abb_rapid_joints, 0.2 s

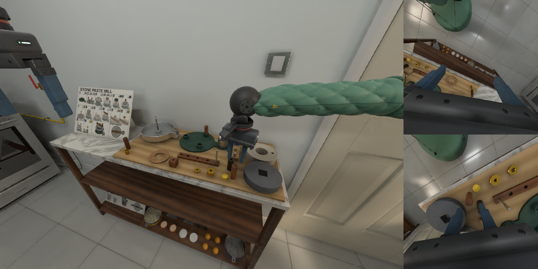R joints 112 44 -98 131 -75 86 -66, 543 -96 119, 1 -1 -100, 48 87 0, 38. L joints 156 74 -108 134 136 -110 66, 375 346 355, 0 0 -100, 0 100 0, 110. Torso joints 442. Camera 147 7 446, 86 5 -51, 6 -100 0
T_ROB_R: MoveAbsJ [111.5,43.8,-97.9,130.9,-74.7,85.6,-65.5], vmax, fine, tool0;
T_ROB_R: g_MoveTo 37.6;
T_ROB_L: MoveAbsJ [155.9,74.3,-107.6,134.4,135.6,-109.6,65.6], vmax, fine, tool0;
T_ROB_L: g_MoveTo 110.0;
Set_torso [442.4];

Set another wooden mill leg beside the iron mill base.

T_ROB_R: MoveAbsJ [111.1,43.9,-97.9,131.3,-74.5,85.3,-65.1], vmax, fine, tool0;
T_ROB_R: g_MoveTo 40.6;
T_ROB_L: MoveAbsJ [155.9,74.4,-107.6,134.4,135.6,-109.6,65.5], vmax, fine, tool0;
